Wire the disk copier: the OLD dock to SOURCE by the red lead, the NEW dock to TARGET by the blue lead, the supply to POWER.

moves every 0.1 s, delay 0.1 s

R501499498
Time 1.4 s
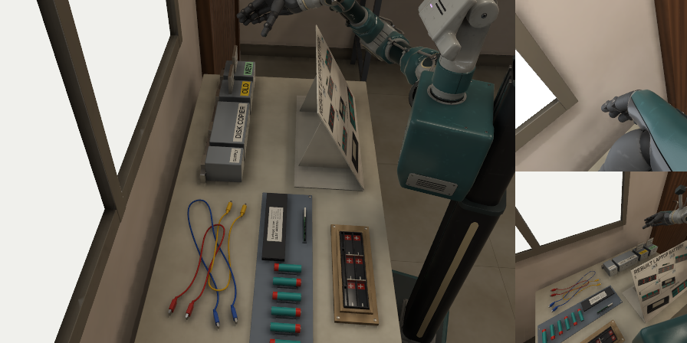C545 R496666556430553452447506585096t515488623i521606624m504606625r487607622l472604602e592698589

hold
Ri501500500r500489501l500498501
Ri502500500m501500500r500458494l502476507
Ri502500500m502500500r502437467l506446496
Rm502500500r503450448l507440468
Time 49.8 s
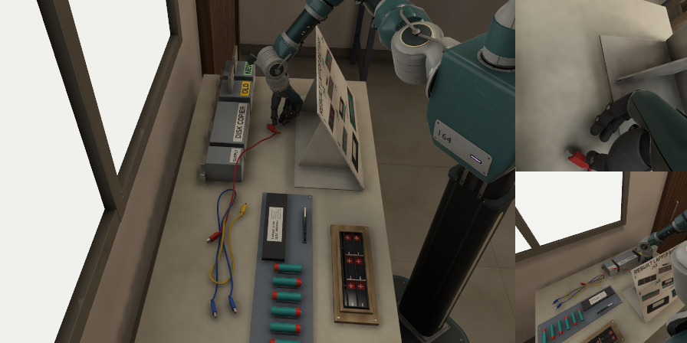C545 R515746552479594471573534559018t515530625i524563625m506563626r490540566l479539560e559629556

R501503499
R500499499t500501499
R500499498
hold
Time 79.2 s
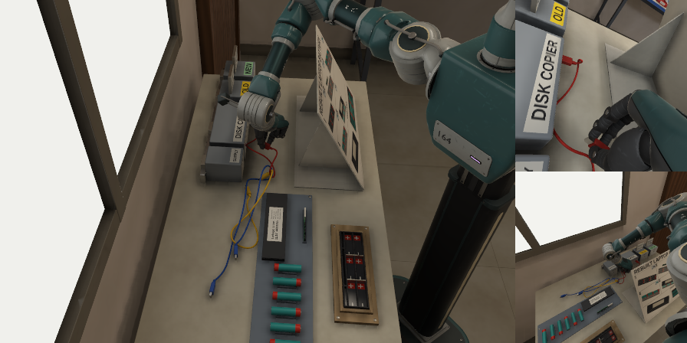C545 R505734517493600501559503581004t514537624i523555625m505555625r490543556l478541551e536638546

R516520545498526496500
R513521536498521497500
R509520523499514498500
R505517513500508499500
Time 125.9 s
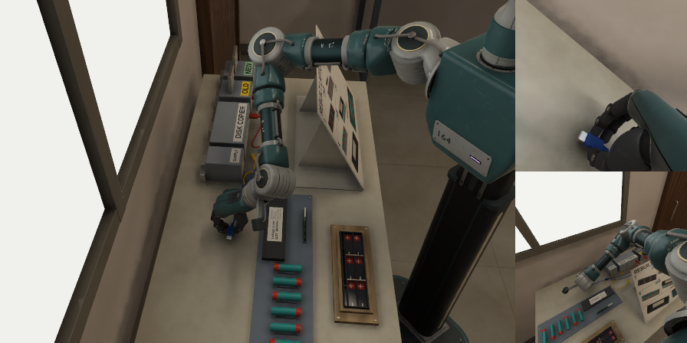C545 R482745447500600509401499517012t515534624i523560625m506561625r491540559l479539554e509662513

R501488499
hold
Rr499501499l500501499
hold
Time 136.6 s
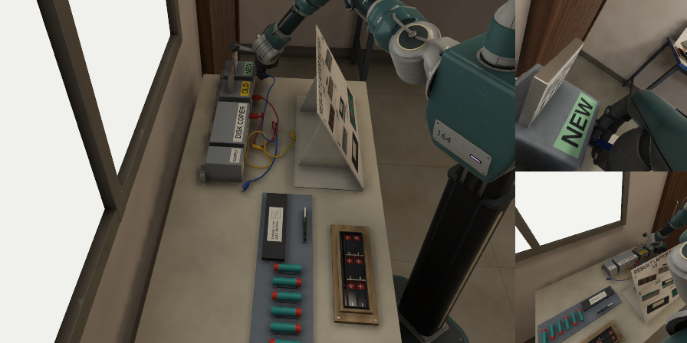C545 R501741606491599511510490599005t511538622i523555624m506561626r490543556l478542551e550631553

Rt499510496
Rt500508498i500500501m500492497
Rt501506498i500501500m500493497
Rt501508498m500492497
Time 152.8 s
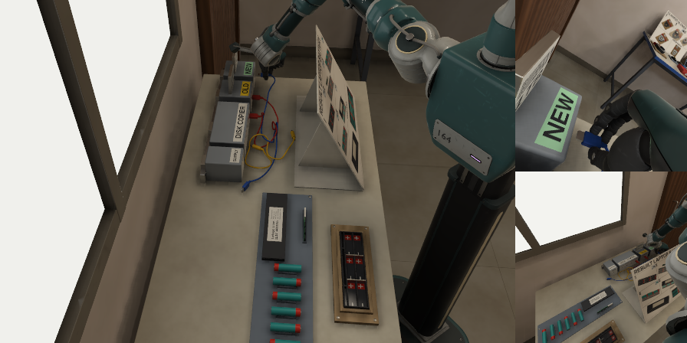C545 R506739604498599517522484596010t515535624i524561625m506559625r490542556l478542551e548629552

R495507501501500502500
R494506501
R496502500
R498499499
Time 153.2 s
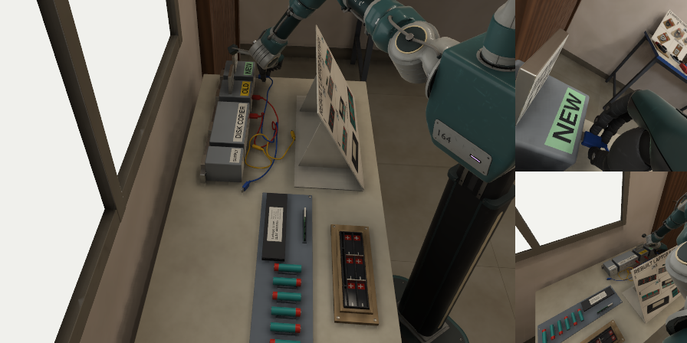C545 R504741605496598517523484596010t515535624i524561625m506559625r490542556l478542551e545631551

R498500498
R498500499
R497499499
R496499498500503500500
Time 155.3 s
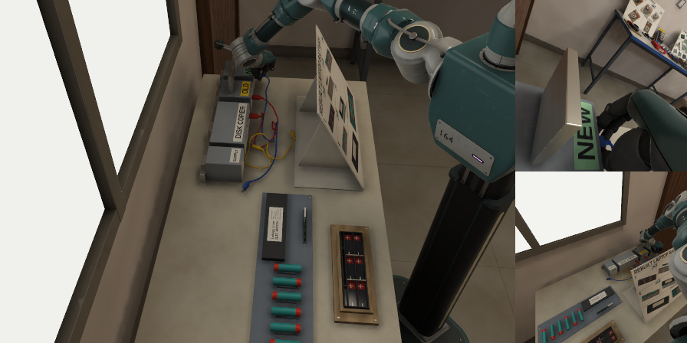C545 R499741605502598518547483587008t507539622i524560625m505564626r490542556l478542551e537638547

R500500497500487501500
R503500497500484501500
R505500498499484501500
R506499498499488501500
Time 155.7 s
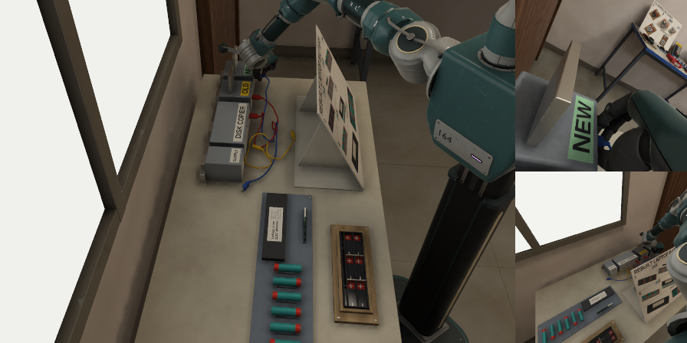C545 R500741605498598518529484594009t511538623i525561625m505562626r490542556l478542551e542634550

R505499497500493501500t506518493i497488496m501487494r500501500e507498504
R504499497500497500500t504515495i497489497m500490496
R503499498
Rt502512496i498490497m500492497
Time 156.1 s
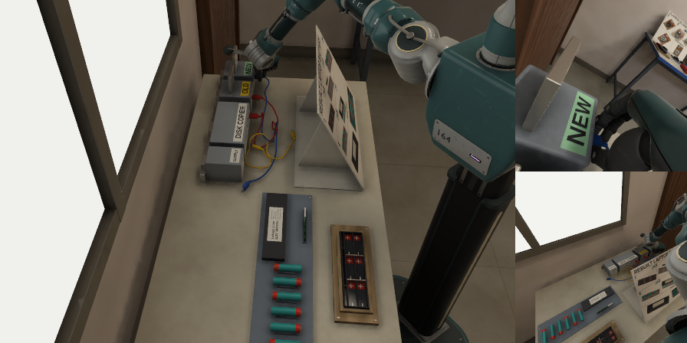C545 R501741605496598517523484596010t515537624i524562626m506560625r490543556l478542551e544632551

Rt502515494i498489496m500491496
Rt502516494
Rt501511496i499492497m500495497r500499502l500499501
Rt500500499i499499499m500502499r500499504l501498505
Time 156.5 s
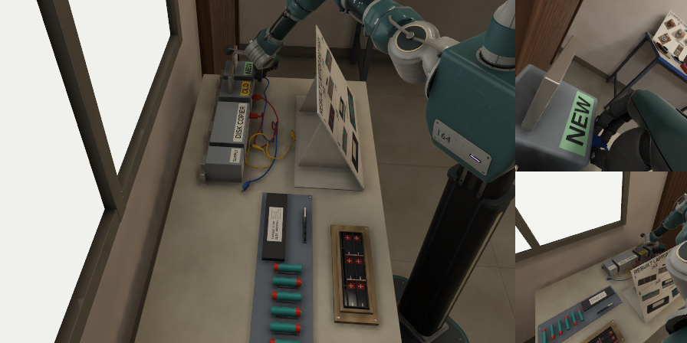C545 R501741605496598517523484596010t516536624i524562625m506560625r490543556l478542551e545632551

Rt500492500i500504500m500506500r500497507l500499505
Rt499492501i499504500m500507501r500498507l501499507
Rt499492501i500504500m500505501
Rt500497500i500502500l501499503
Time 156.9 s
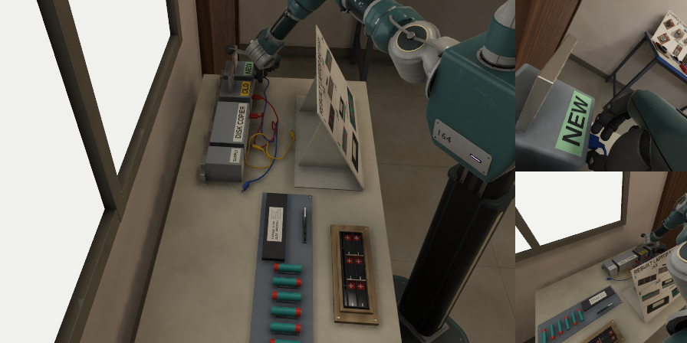C545 R502741605496598517523484596024t515528624i524566625m506566626r490540565l479540559e545632551

Rr500500502
R501498498500499500500
R501490496500497500500
R501481494500494500500t500502500i500497500m500497500
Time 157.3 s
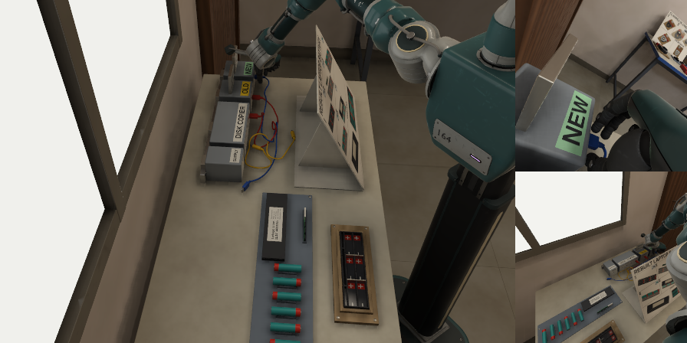C545 R502740605496598517521484596025t515527624i524567625m506567626r490540566l479539560e546631552

R500477490500490500500i500499500m500498499
R499478485500486499500t501509498i499496499m500495498r500501498l500500498
R497480482499483499500t500500501i500499500m500499500r499500500l499500500
R496481480499481499500t500505499i500496499m500497499r500500499l500500499
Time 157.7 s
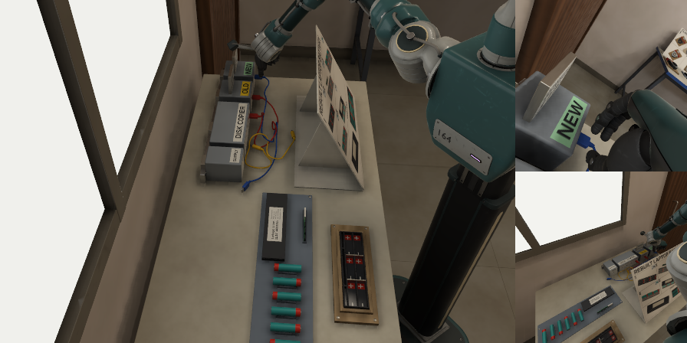C545 R501731599494599516503484599016t516532623i523563625m506563624r490540565l479539559e555624554

R495481477500476498500t499498501i500500501m500501501r500500501l500500501
R494480473500472498500t500504499i500498500m500498500r500501500
R494480471500470498500t500498501i500501501m500501501r500500501
R493482470500469498500
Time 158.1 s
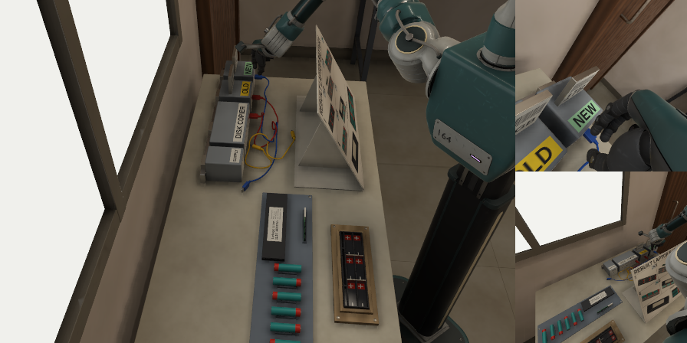C545 R498723589491599514466484593014t515533624i523562625m506562625r490541566l478539559e564615555

R492484470501469497500i500501500
R492485471501469497500
R491487472502469497500
R491488473503469497500
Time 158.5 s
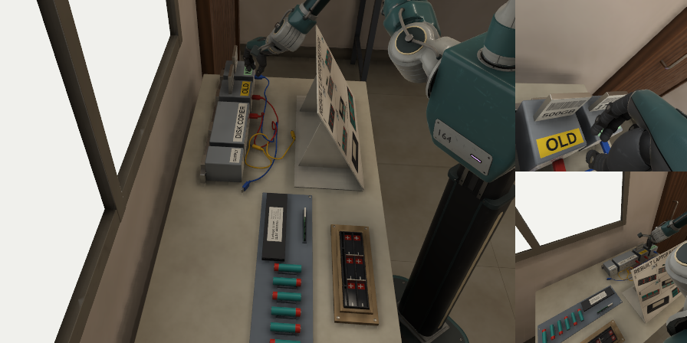C545 R495717577490599512429484568017t515531625i523563625m506563625r490540566l478539560e571609554

R491489473503469497500
R490490473504469497500
R490492473505469498500
R490493474505469498500
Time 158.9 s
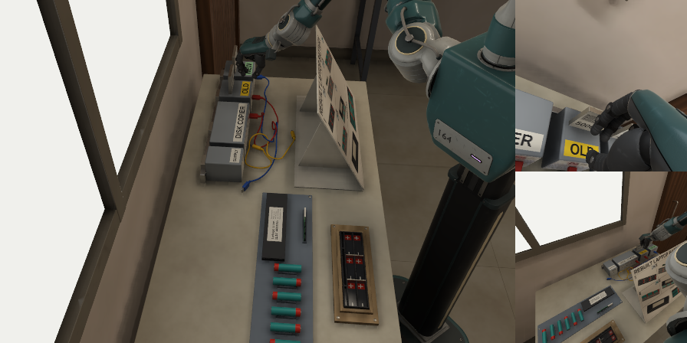C545 R491713567488598514406484530017t515531625i524563625m506563625r490540566l478539560e574607554

R491494475506469498500
R491495475507470498500
R491497474507470498500
R492499473507469499500
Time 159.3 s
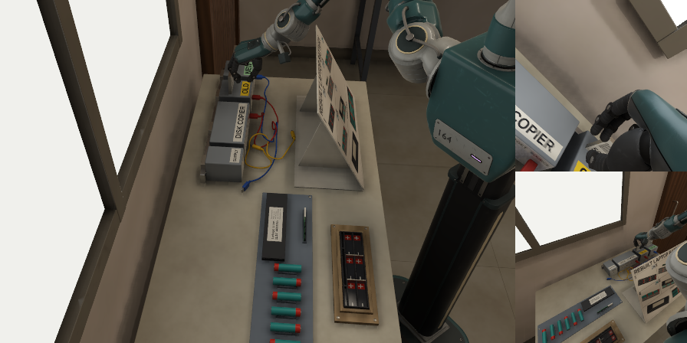C545 R488711557484597518402487485017t515531625i524563625m506563625r490540566l478539560e576608554

R493501473507469499500
R495502472507470499500
R496503470507470499500
R497504468506469499500
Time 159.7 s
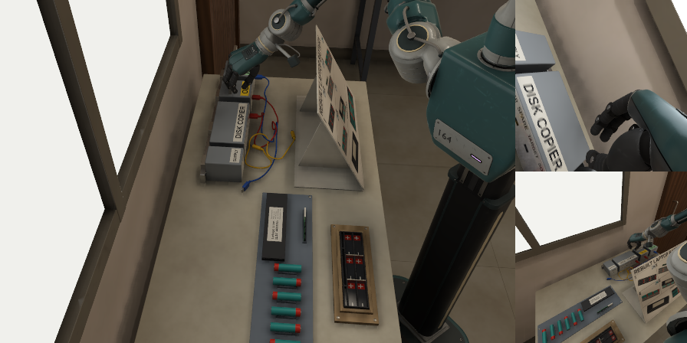C545 R485712546477595521418492444017t515531625i524563625m506563625r490540566l478539560e575612555

R500506465504469499500
R502508463503469498500
R505510459502469498500e487517503
R508510457501469497500e484517502
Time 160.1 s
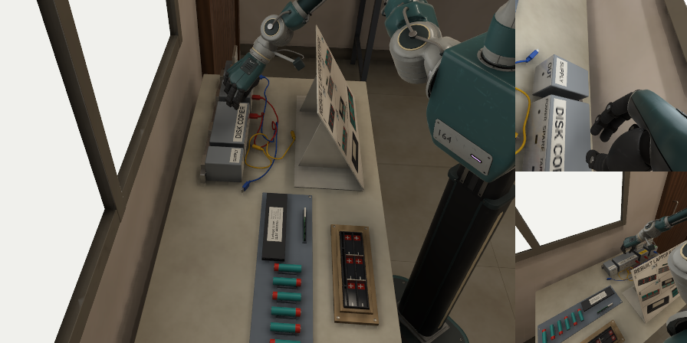C545 R486715531471595514450498414017t515531625i524563625m506563625r490540566l478539560e571617556

R511512455500469496500e481517501
R511512454499469495500e474516499
R511513454498469493500e468518497
R512513456499470492500
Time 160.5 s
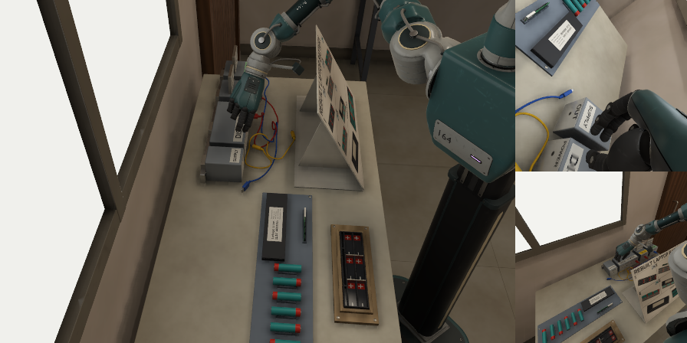C545 R490720512474597501492499400017t515531625i524563625m506563625r490540566l478539560e562623556

R511513458499470492500
R510512461500470492500
R507511466501470492500
R505510471503470492500
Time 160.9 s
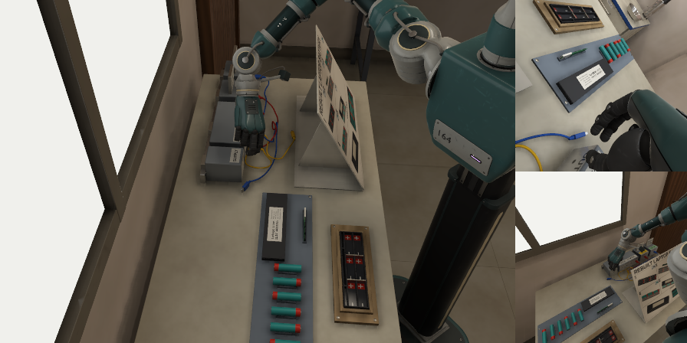C545 R495726496486599493535498406017t515531625i524563625m506563625r490540566l478539560e546630552

R502508476504470493500
R500507480506470493500
R498507484507470494500
R496507488508470494500
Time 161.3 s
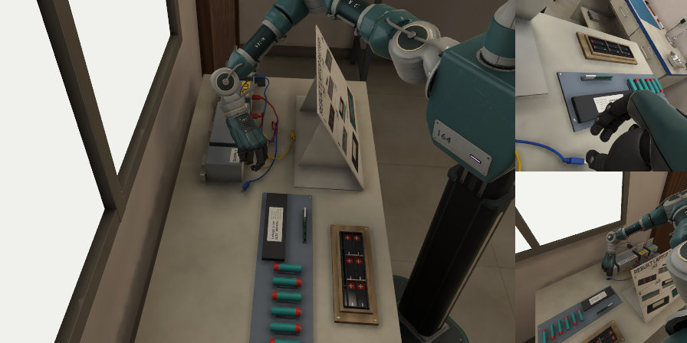C545 R495729488498600498571500429017t515531625i524563625m506563625r490540566l478539560e532639544

R495508491509470495500
R494509493509471495500
R493512496509473496500
R493515498509476497500e475515471
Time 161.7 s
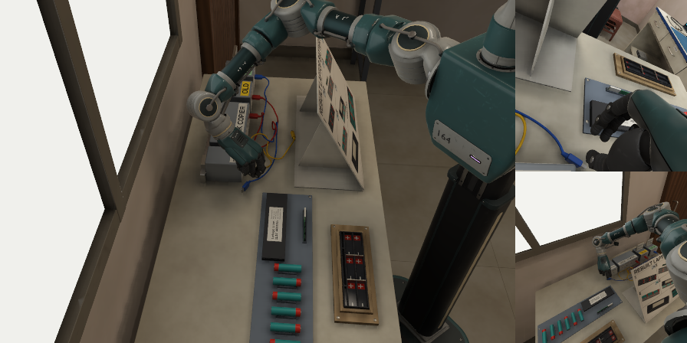C545 R492733485504599510593500464017t515531625i524563625m506563625r490540566l478539560e520649532

R496517499506483498500e482512477
R498516500504490499500
R502511501
hold
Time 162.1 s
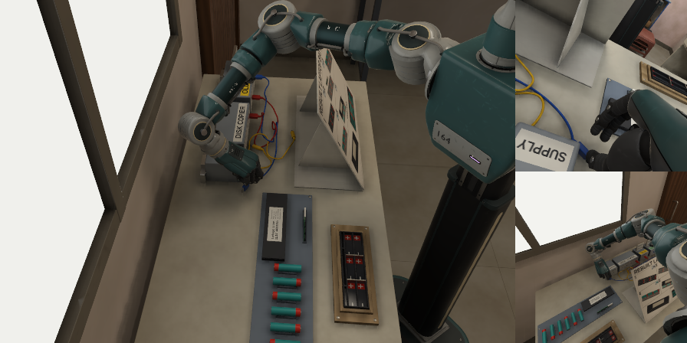C545 R491740485504598518598500480017t515531625i524563625m506563625r490540566l478539560e515653525

hold
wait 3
R501499500
R502499501
hold
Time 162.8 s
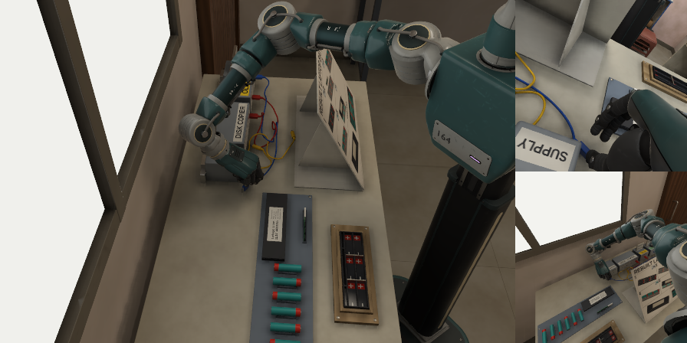C545 R491740486503598518598500480017t515531625i524563625m506563625r490540566l478539560e515653525

hold
hold
R501504501500502500500
R501508502500503500500
R501510502499504500500
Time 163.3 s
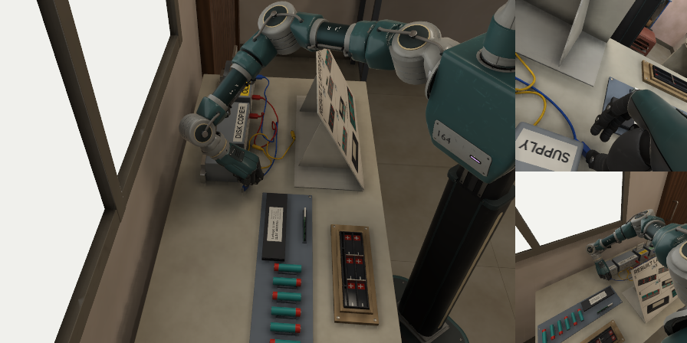C545 R491742486504598517597500478017t515531625i524563625m506563625r490540566l478539560e515653525

R501510501499503500500
R501509501500502500500
R501508500500502501500
R501507500
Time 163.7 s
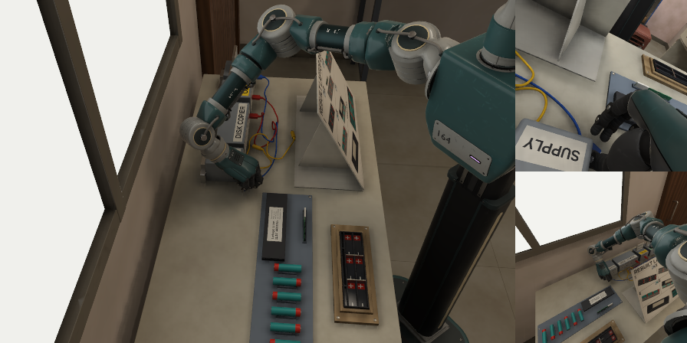C545 R491746487505599517597500474017t515531625i524563625m506563625r490540566l478539560e515655525

R501506501500501500500
R502505500
R502504499
hold
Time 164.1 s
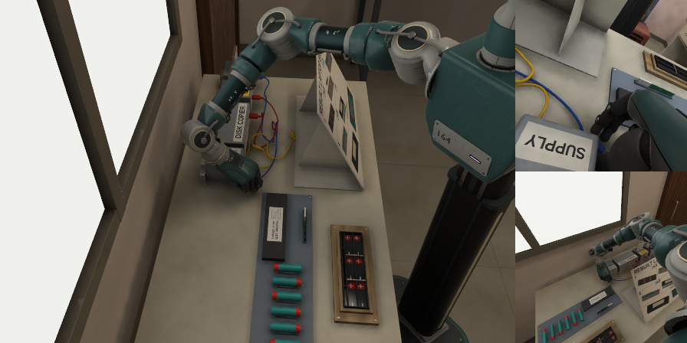C545 R491748487505598517596500473017t515531625i524563625m506563625r490540566l478539560e514656524

R501500500
Rt500504500i500497500m500497500
Rt500506500i500495500m500495500
Ri500495500m500495500
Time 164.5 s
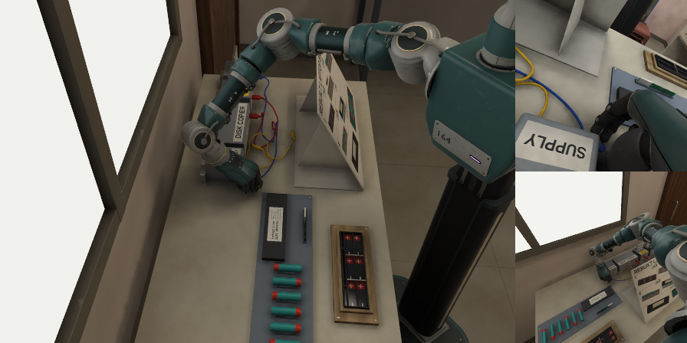C545 R491748487505598517596500473014t515533625i524562625m506561625r490540566l478539560e514656524

Rt500505500i500495500m500495500
Ri500498500m500495500
Rt500500499i500500499m500495500
Rt500505498i499497499m500498499
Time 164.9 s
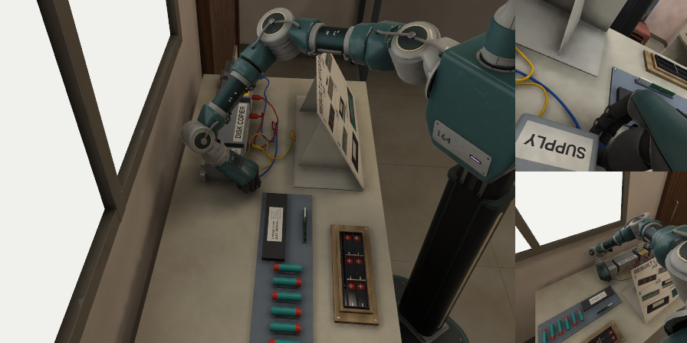C545 R491748487505598517596500473007t515535625i524559626m506556626r490540566l478539560e514656524

R501500500t501511496i499494498m500497497r500500498l501500498
Rt501517495i499492498m500496497r500500497
Rt501516495m500494497r500500497l501500497
Rr500500497
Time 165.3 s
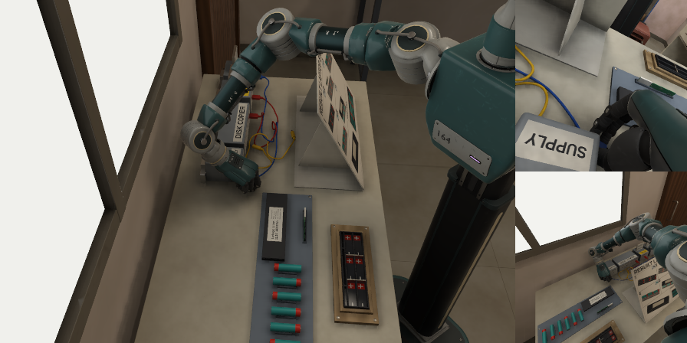C545 R491748487505599517596500473004t515538624i524557626m507556625r490540564l479539557e514656524

R502498500i498492497m499493496r500500497l501500497
R502495500r500500497
R503492499r500500497l500500498
R504491499t502514495r500500497l500500498
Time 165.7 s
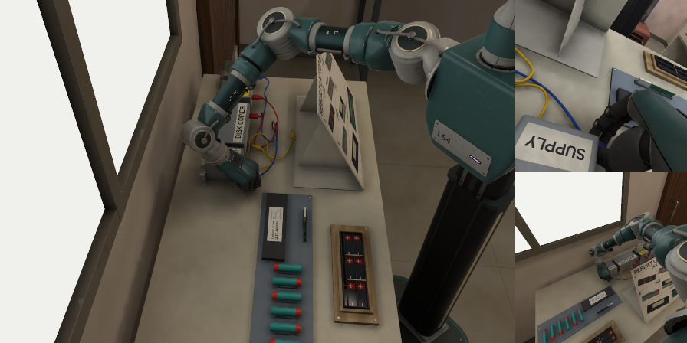C545 R491747487505598517596500473004t515538624i523557625m506556625r491540560l479539554e515655524

R504494500
R502497500r500501498l500501498
hold
hold
R508497499500505500500m500493497r499501499l500501499
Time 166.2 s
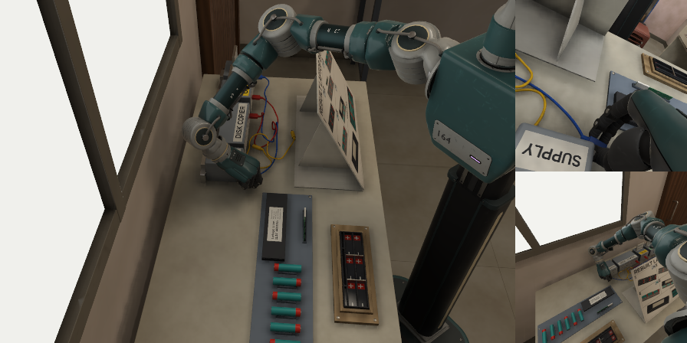C545 R492745487505598517596500473004t515538624i523557625m506556625r491541558l479540552e515654525

R516494498500510500500
R524491498500517501500
R528490498500521500500m499493497r500502499l500501500
R525493502500524500500
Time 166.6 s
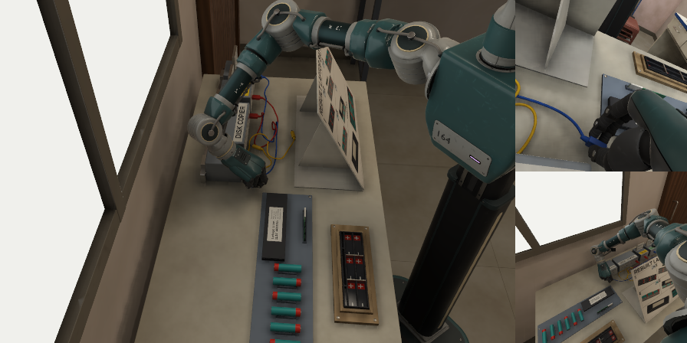C545 R497744486507599516592500461004t515538624i523557625m507556625r490541557l478541551e518652530

R519498506500524500500
R512503511500524500500
R507505514500524500500
R505507516500525500500
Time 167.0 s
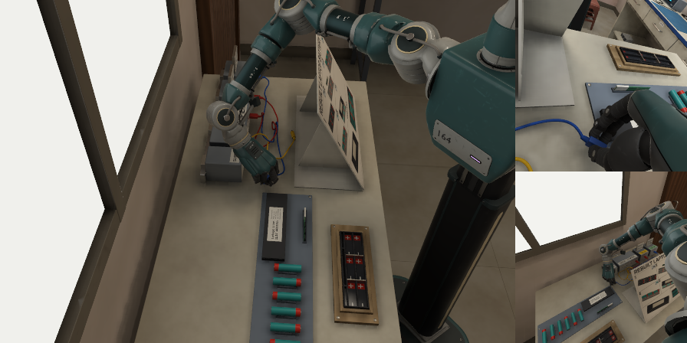C545 R505743489512598513571500429004t515538624i523557625m506556625r490543556l478542551e527645540

R505507516500525500500
R506507516500524501500
R505507515500523501500
R505505512500519500500
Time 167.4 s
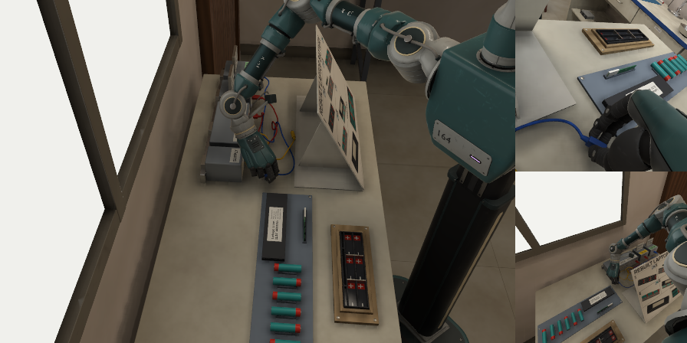C545 R507746495516598508542500409004t515538624i523557625m506556625r490543556l478542551e532640544

R503504509500513500500
R502503503500507501500
R502504501t502511496i499494498m500494497
R502502499500500500500t501504499i500498499m500498499
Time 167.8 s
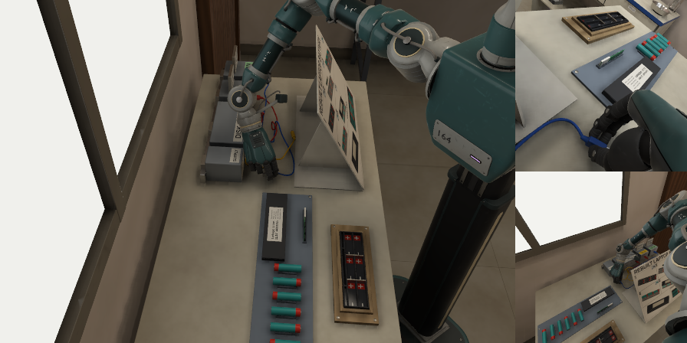C545 R507748498516599505527500404004t515538624i523557625m506556625r490543556l478542551e534639545

Rt500499500i500501500m500501500
R501500499t500499500i500502500m500502500
Rt500499500i500502500m500502500
Rt500498500i500503500m500503500
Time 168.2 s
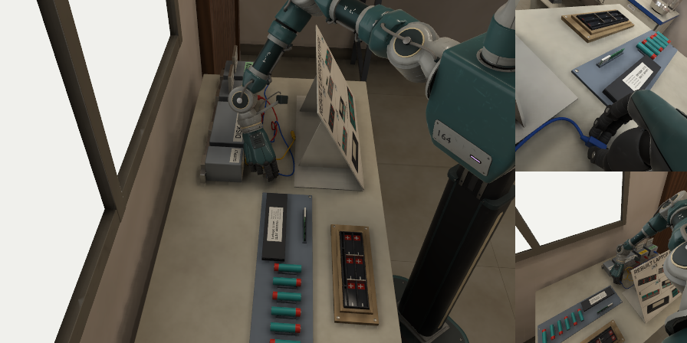C545 R508748498517598505527500404008t515535625i524558625m506558625r490543556l478542551e534639545

Rt500495500i500504500m500504500r500499501l500499501
Rt500496500i500503500r500500503l500500503
Rm500502500r500499504l501498505
Rr500498507l500499503
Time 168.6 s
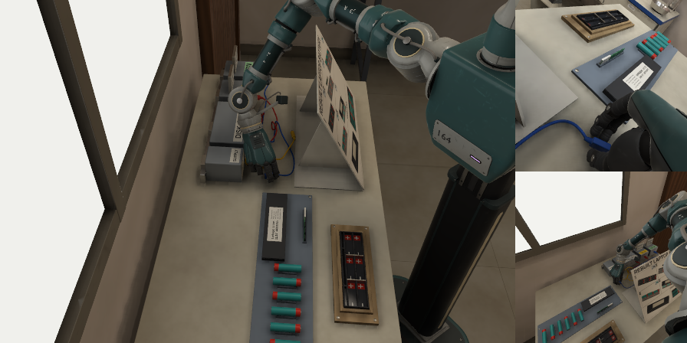C545 R508749498517598505527500404016t515531625i524563625m506562625r490542558l478541553e534639545

R501498500l501498504
R501489500500499500500r500499505
R501481500500496500500r500500502l501499503
R501481499499487501500r500500501
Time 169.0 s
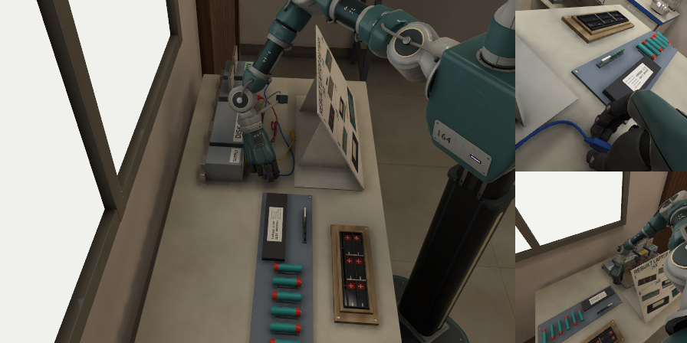C545 R508746498517598505528500404017t515531625i524563625m506562625r490540565l479539558e535637546

R502487499497477501500
R502493499496470501500l500500501
R502495499497468502500
R502496498497467502500
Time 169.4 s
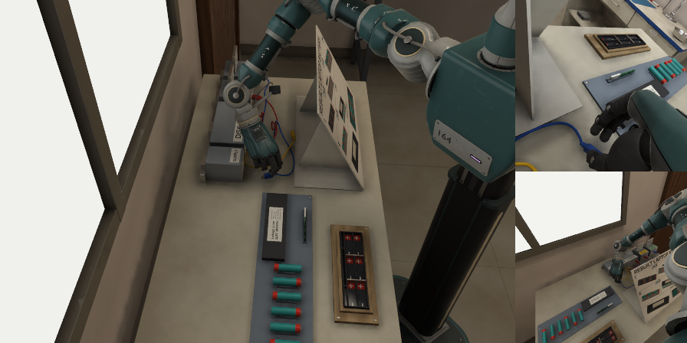C545 R508741499513599506558497419017t515531625i524563625m506562625r490540566l479539559e533639544

R503497499497467501500
R502497500496467501500
R502497500497467502500
R502496499497467502500
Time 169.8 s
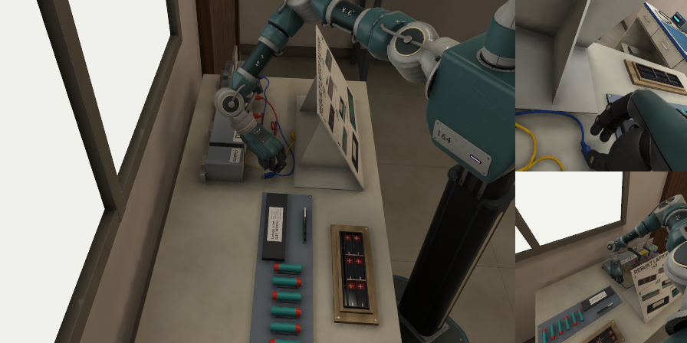C545 R508740499507600506589496454017t515531625i524563625m506562625r490540566l479539560e529643542

R503497499497467501500
R503497500497467501500
R503497500497467502500
R503497501496468502500
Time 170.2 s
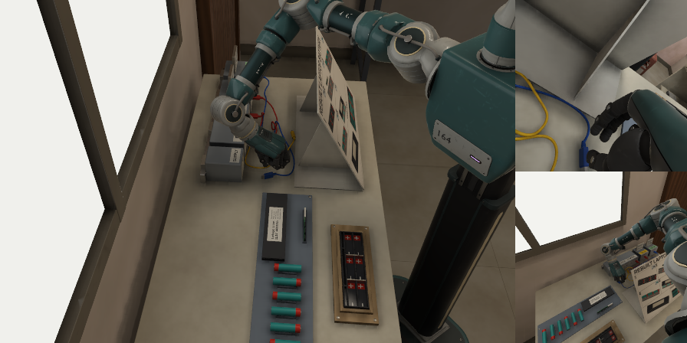C545 R509739498502600504600498500017t515531625i524563625m506562625r490540566l479539560e527645539

R503498502496468502500
R503499503495468502500
R503500503494468502500
R504501505493468502500
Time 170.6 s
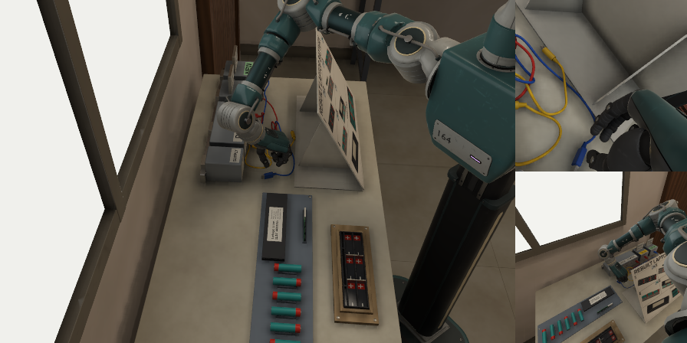C545 R509738499499600497589502545017t515531625i524563625m506562625r490540566l479539560e527645540

R504502506492468502500
R504502507491468502500
R503502507491468502500
R504502506491468503500
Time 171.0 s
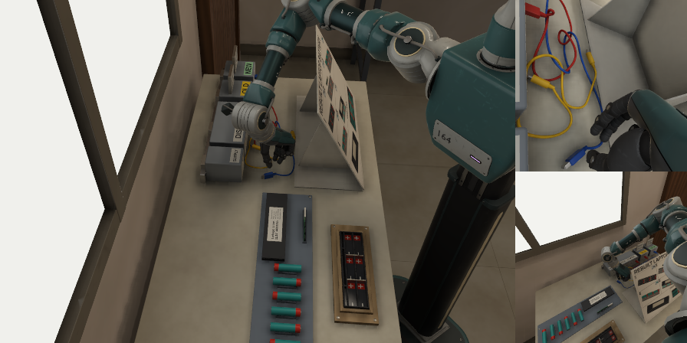C545 R510739501500599485560512579017t515531625i524563625m506562625r490540566l479539560e530641543

R503502506491469503500
R503502506492469502500
R503502506492469502500
R503503505492470502500
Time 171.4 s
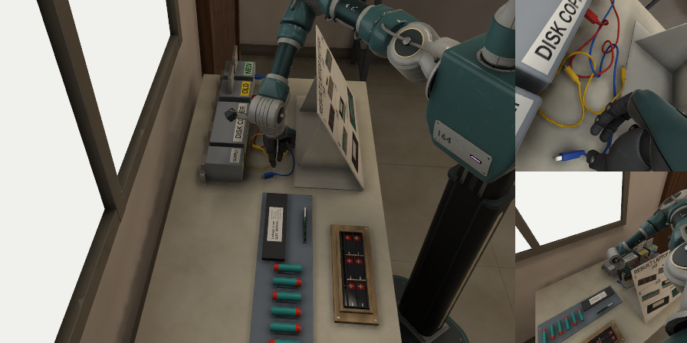C545 R511740503507597475519524595017t515531625i524563625m506562625r490540566l479539560e535636546

R503502505492473502500e516491509
R502501503494479502500e515495508
R501500501496486502500
R502500501498493501500
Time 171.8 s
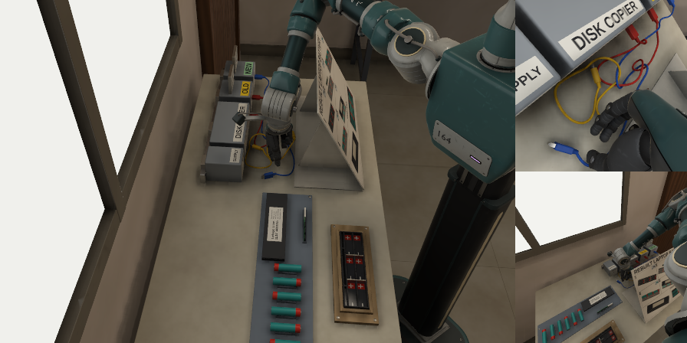C545 R512741505514594469485533593017t515531625i524563625m506562625r490540566l479539560e540633549

R501500500
R500500500500500500500
hold
hold
